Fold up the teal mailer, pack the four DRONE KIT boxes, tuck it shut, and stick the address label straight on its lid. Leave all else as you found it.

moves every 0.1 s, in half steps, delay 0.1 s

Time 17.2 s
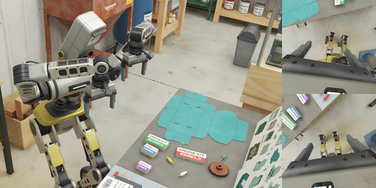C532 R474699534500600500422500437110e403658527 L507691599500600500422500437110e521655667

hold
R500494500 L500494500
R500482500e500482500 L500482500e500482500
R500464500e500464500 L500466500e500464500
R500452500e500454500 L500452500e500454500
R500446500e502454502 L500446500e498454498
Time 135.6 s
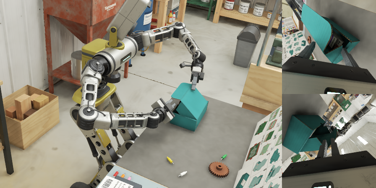C532 R559722598550510586434440545014e459707536 L589727633484564425515577562086e574680741

R478472511479530529500
R489478516481528527495
R497482522483524527500e512434500
R503484528483524525500e532428503
R515492540483524523500e556422506
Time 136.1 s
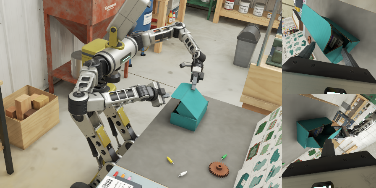C532 R552714602565544563469440574000e453689535 L589727633484564425515577562086e574680741

R528500553483522523500
R534504559485520522500
R542504571483526523500
R549504585479530527500e651410579
R551502596477532531500e654406613
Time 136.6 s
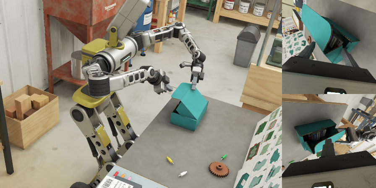C532 R558713617564566540497450587000e477668541 L589727633484564425515577562087e574680741

R549502595477532531500e636422634
R532504567485522520500e587454601
hold
R502500502500502502500
hold
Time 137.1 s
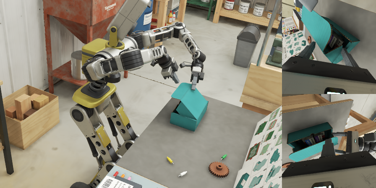C532 R568714636555582514525467591000e504652566 L590727633484564424514577562086e574680741

R502502500
hold
hold
hold
R504504498
hold
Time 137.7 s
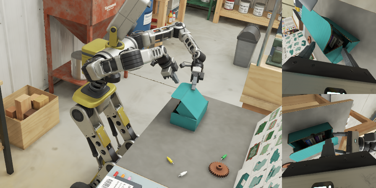C532 R567714636555582514525467591000e504652566 L590727633484564425514577562086e574680741

hold
R502500498
hold
R506506498
R514518494
R518532491
R514538492
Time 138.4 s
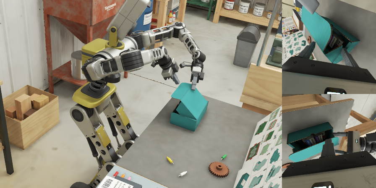C532 R569715635555582514525467591000e504653566 L590727633484564425514577562086e574680741

R512540494
R514540492
R518538491500500500500
R522536489
R524532487502500504500
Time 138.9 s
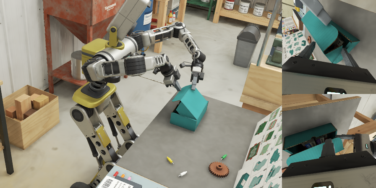C532 R572725634555582515525467591000e508659565 L589727633484564425515577562086e574680741

R528524487506500514500
R526516487509500518500
R516508492506500512500e504506502
hold
hold
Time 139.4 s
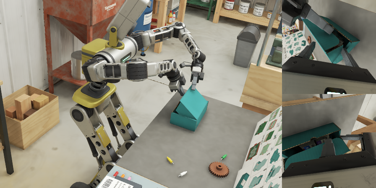C532 R577730631548586518527465590000e510663565 L589727633484564425515577562086e574680741

R504508498500500502500 L492526500506512502482
R504514498502500506500 L492530500510520500500
R506518496504500508500 L492532500512524498500
R504514498504500506500 L492524498512524496511
R502512500504500506500 L492526500516524496500e511490466
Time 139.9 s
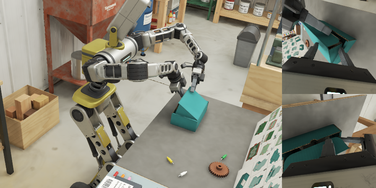C532 R577732631544587520529465589000e511665565 L589729634477568430522573564067e575680738

R500512500504500508500 L494532504518522493500
R500510500502500508500 L496532506518520493500
R500508500502500506500 L498534506516516494496
R500508502502500504500 L500534508516514492500
R502504500502502504500 L500534508516514492500
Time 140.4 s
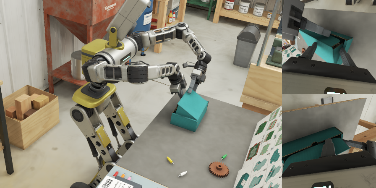C532 R576734631539589523530464588000e511667564 L587730633470577444537564568073e577676730

R504500500 L500530506512510494500
R506498500500500500500
L502528506504504498500
hold
hold
hold
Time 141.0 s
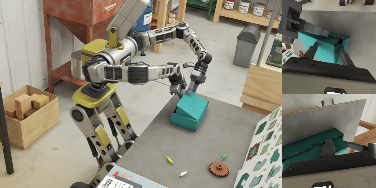C532 R576735632537590523531464588000e512668564 L587731633470582450543558570069e578675727

hold
R486492486
R465482473 L502526506506502498497
R455478465 L502520504516502490500
R455480463496498500510 L500510502527502483500
R462478443480486497507 L498500504533502479500
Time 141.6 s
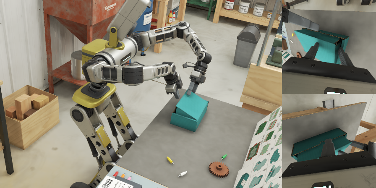C532 R568731626538590523531464588000e506666559 L587732633473586456545551573065e578673725

R472478421462472493500 L498494504535500477500
R477476411452466491505e453468483 L496504508543496471500
R477476409450464494508e451468483 L494518512551492468509
R479476407452464493500e449474484 L494530514553488468500
R479478407452464491504 L496530512549484472500
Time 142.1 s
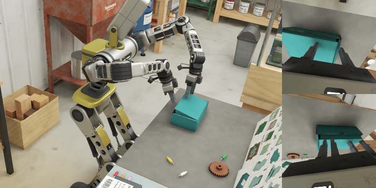C532 R561725604541591500504498600012e493659553 L586733635495600492549509587075e575660710

R479476409450464492500 L498520508531488481500
R479474411450466492504 L504502504510496492462
R481472413450466492500 L520470503488500500500
R483474418454468491500e435502480 L536440503472498503460
R488484448472480495500 L542422503466498501463
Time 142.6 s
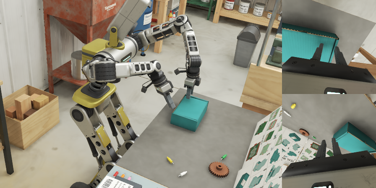C532 R557718580553581476475542587020e477657546 L588732637505600504543494590022e572655699

R495494482 L540426503468500501500
R502500498498500502500 L526454501480500501500
L510486502492500500500
R500500500500500500500
hold
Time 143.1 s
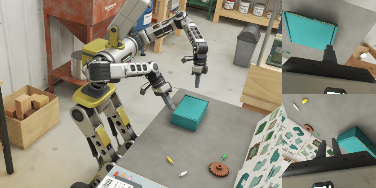C532 R556716576556578472470550581020e472657545 L595720637505599486542511590000e572654713

hold
hold
hold
R498500502
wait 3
B496500495
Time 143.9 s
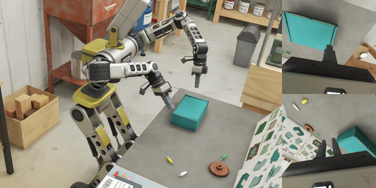C532 R555716576556578473470550582020e472657545 L595720637505599486542511590000e572654713

B484500482
B472501467
R494496500 B466501461
B473501469
B487500485
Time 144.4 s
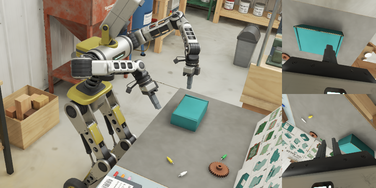C532 R539716574554578468477550584020e453657550 L583720632504599485549511586000e567654710

R506504500
hold
hold
hold
hold
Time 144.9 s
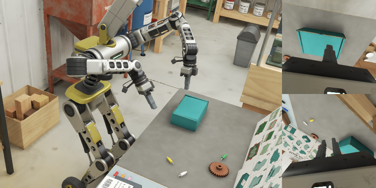C532 R534716574553578467479550584020e448657552 L580720631504599485551511585000e565654709

R496500492
R475500459494492500500
R449500420488486500503
R437500400484482500500
R437500398484482500500
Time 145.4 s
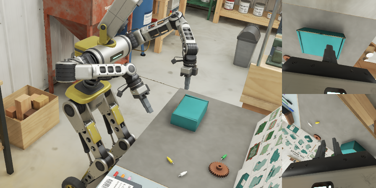C532 R528716562555576466473554580023e437663549 L580720631504599485551511585000e565654709

R439500398484482500500
R437500398484482500500
R437500398484482502500
R437498400484482502503
R439498400482482501500
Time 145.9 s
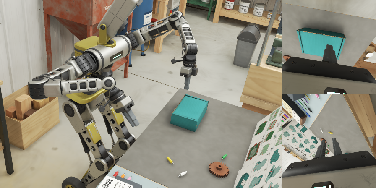C532 R511716535561572466461564566023e409686550 L580720631504599485552511585000e565654709

R437500398482482501500
R437500398484482502500
R437500400484482502500
R439500400484482500500
R437500400484482500503
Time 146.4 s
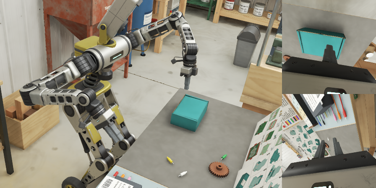C532 R495716508566567466451573548026e397699557 L580720631504599485551511585000e565654709

R437500400482482501500e504506498
R437500400482482503500e510496492
R439498400482482503500e519482483
R443500406484482502500
R462498439490490500500
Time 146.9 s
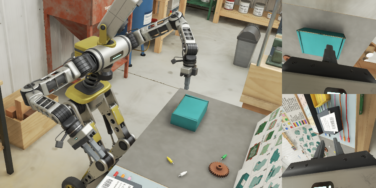C532 R479716481571563469444578529029e398698556 L580720631504599485551511585000e565654709

hold
R498500498498500500500
hold
hold
R510546496
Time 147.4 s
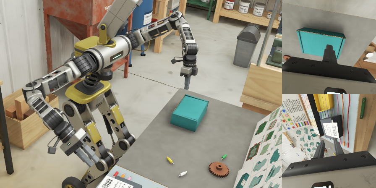C532 R476716476573561469444579524029e401695554 L580720631504599485551511585000e565654709

R518586491
R525594483
R535570481500502500500
R543540479e543478477 Le500498500
R545516481
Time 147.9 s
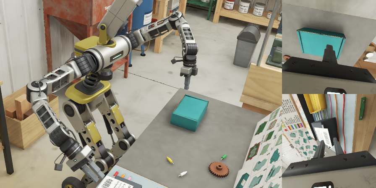C532 R483734472572562469444579525029e405692552 L580720631504599485551511585000e565654709

R534506487
R516500496500500500471
R498488498
R506476496
R500500498
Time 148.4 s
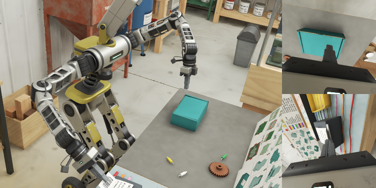C532 R488732471573560468445580524000e411690549 L579720631504599485552511585000e565654709

R500500498
R498496500
R498488500
R498474500
R500464500
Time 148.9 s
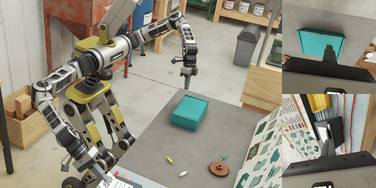C532 R488730470572562468444579525000e411689549 L580720631504599485551511585000e565654709

R496456502
R492448504
R490444504
R492448504
R494468502
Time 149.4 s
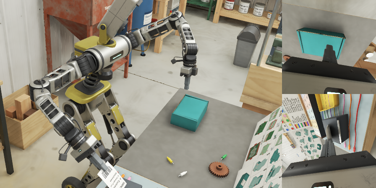C532 R486717471572561468444579525000e409689550 L580720631504599485552511585000e565654709

hold
hold
hold
hold
hold
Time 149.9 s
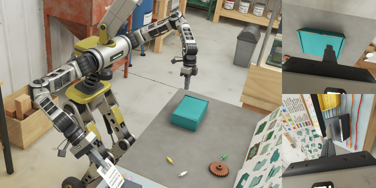C532 R485715471572562468444579525000e409688550 L580720631504599485551511585000e565654709

R531498543 L550504492500494500500
R563496584500500502500 L600508485500488500500
R577494604 L624512484502484500500
R577494602502500502500 L614510484500486500500
R573496602502500502500 L570506490500492500500
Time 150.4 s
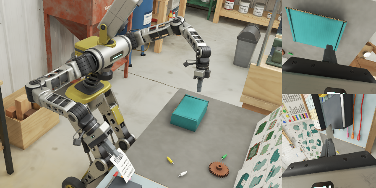C532 R498714488571562468443578525000e405691552 L600721628505599486544511589000e567659703

R575494604 L526502495
R575494604502500502500 L504500500
R575496602 L500500500
R577496602502500502500e541470483
R575496602e549458482
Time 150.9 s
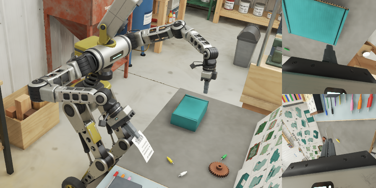C532 R517713516570564468441577526000e408689550 L606722628505599486542511590000e568662698

R575494602502500502500e561456480
R575496600e571456482
R575500602502500502500e584452485
R573500602e592452491
R575500602502500502500e602454497
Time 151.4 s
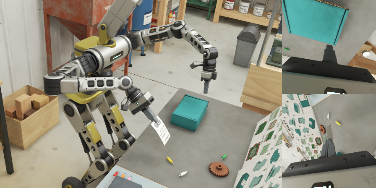C532 R537712543569566469440575526000e426677546 L606722628505599486542511590000e568663698

R575502602e610456507
R575504602502500502500e615460516
R575504602e617466526
R575502602502500502500e617470536
R575502602e615476546
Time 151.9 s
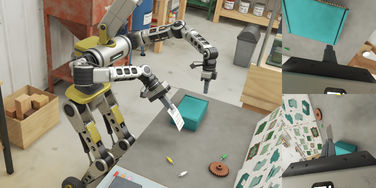C532 R556712571567567469439574527000e455666549 L606722628505599486542511590000e568663698

R575502602
R573506602502500502500
R575504602
R575504602
R575502602500500502500e589500589
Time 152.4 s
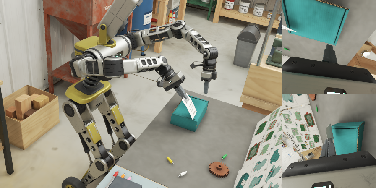C532 R574713595566569470437573529000e484662565 L606722628505599486542511590000e568662698

R569502594
R542500559500500500500
R515500520
hold
R500500498
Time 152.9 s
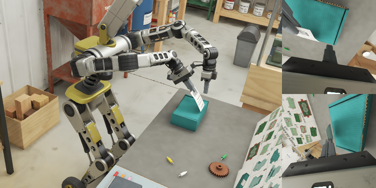C532 R587714614565570470437572529000e500663582 L606722628505599486542511590000e568662698

hold
hold
hold
L502498500
hold
hold
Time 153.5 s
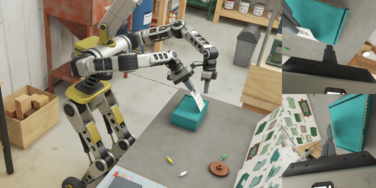C532 R587714614565569470437572529000e499663582 L606722628505599486542511590000e568662698

hold
R494520504500502500500 L487510478
R486538508 L475518457
R476546513 L470522445
R470540513 L472522447
R472542513 L470524449
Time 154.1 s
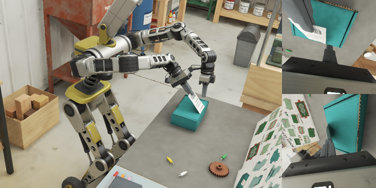C532 R584720616565569469437572530000e500665582 L602725620505599486542510590000e568664692

R478546511 L473526453
R484548508 L481534467
R488548506 L491542482
R494530504 L498542494
R498512502 L500534498
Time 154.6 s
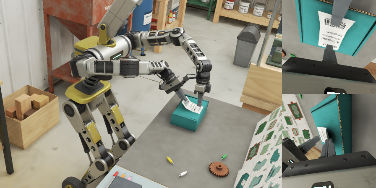C532 R579732618565569469437572530000e502670581 L596733610505599486542510590000e566668684

L498520500
R500500500500500500513
hold
hold
hold
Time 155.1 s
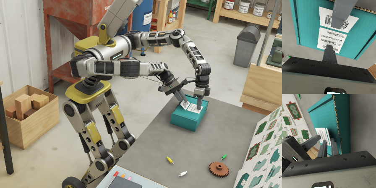C532 R579734618565569469437572529013e502671581 L596737610505599486542511590000e567670683

R498496500
R482478503500500502500
R464462499502500504507 L500506500
R459458469506500510500 L498496500
R460462435508500516512e442470446 L492484504e496482506
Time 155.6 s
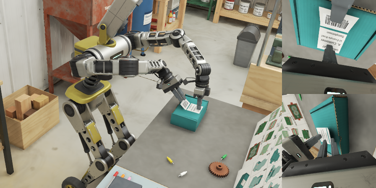C532 R575729619565570470436571530015e500668579 L596737610505599486542511590000e567670683

R461464419509500518500 L467484517e497464524
R461464417509500518507 L445494528e501462538
R463464417509500520500 L457514523
R463464415509500520506 L482524509
R463466415509502520500 L496520500
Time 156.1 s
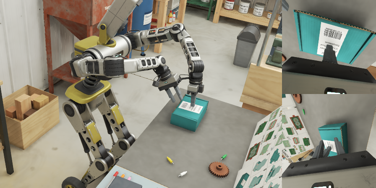C532 R565719599553581475426558534034e483662564 L588736614505599486542511590000e567664689

R464468423509502518500 L498508500
R479480453 L498496502
R493494482502500504500 L490484504
L467484517
L447496528
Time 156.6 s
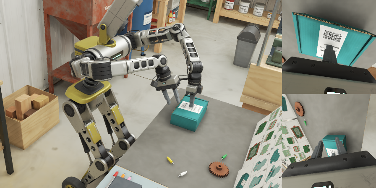C532 R558713583543588480420547538040e473662557 L587736614505599486542510590000e567663690

R500500500 L459514521
L482524509
L496520500
L498504502500500500510
L500474510500500500506
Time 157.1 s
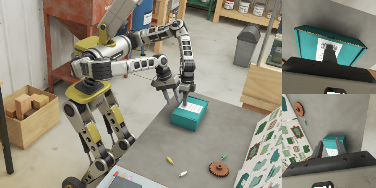C532 R558713583542588480420547538040e473662557 L579737618505599486542511590000e566660694

L507442524502500500507
L514430550
L518444579500502500512
L521456593
L521458595500500502513e491486594
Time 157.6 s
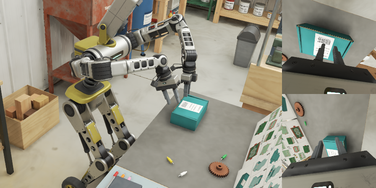C532 R558713583542588480420547538040e473662557 L581725628506599486542511590027e566655706

L521458593e493500594
L519460587e497516588
L514476558502500500500e498514554
Le499506518
L502498500
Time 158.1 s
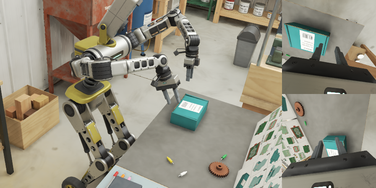C532 R558713584542588480420547538040e473662557 L585716651505599485542511590040e564656728

hold
L500500500
hold
hold
hold
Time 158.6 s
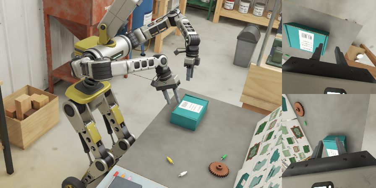C532 R558713583542588480420547538040e473662557 L585715651505599486542510590040e564656728

hold
hold
hold
hold
hold
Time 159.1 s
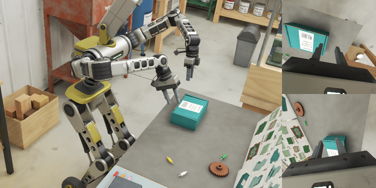C532 R558713583542588480420547538040e473662557 L585715651505599486542510590040e564656728

done
